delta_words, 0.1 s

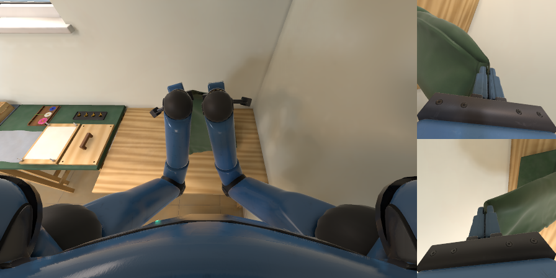R 34 377 448, 5 53 85, 13 84 -53, 6. L -113 398 462, -15 56 82, -25 -82 51, 6. Base. Head 0 57. Camera 1755, 0 84 54, 100 0 0

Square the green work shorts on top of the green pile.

R left 4 down 1 near 6 tipaway 2 close 3 L left 5 down 2 near 6 tipaway 2 cw 1 close 3 B500500500
